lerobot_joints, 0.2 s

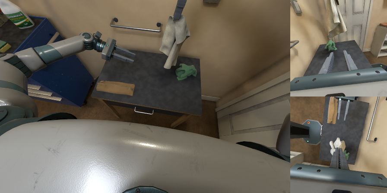R joints 105 22 -79 95 106 -100 -14, 581 -41 1230, 1 9 -100, 100 0 1, 3. L joints 55 55 -72 93 143 -52 -89, 582 161 973, 0 -94 -34, -100 0 0, 39. Torso joints 770. Base. Camera 116 11 1472, 41 6 -91, 15 -99 0
{"right_j1.pos": 104.9, "right_j2.pos": 22.2, "right_j3.pos": -79.4, "right_j4.pos": 94.7, "right_j5.pos": 106.3, "right_j6.pos": -99.6, "right_j7.pos": -13.9, "right_grip.pos": 2, "left_j1.pos": 54.6, "left_j2.pos": 55.3, "left_j3.pos": -72.2, "left_j4.pos": 93.0, "left_j5.pos": 143.0, "left_j6.pos": -52.3, "left_j7.pos": -88.6, "left_grip.pos": 31, "t1.pos": 770.3, "forward.pos": 0.0, "left.pos": 0.0, "turn_left.pos": 0.0}

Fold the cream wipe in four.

{"right_j1.pos": 104.9, "right_j2.pos": 22.4, "right_j3.pos": -79.3, "right_j4.pos": 94.8, "right_j5.pos": 106.4, "right_j6.pos": -99.6, "right_j7.pos": -13.9, "right_grip.pos": 3, "left_j1.pos": 54.6, "left_j2.pos": 55.2, "left_j3.pos": -72.3, "left_j4.pos": 93.2, "left_j5.pos": 142.9, "left_j6.pos": -52.0, "left_j7.pos": -88.5, "left_grip.pos": 31, "t1.pos": 770.3, "forward.pos": -0.2, "left.pos": 0.0, "turn_left.pos": 0.0}
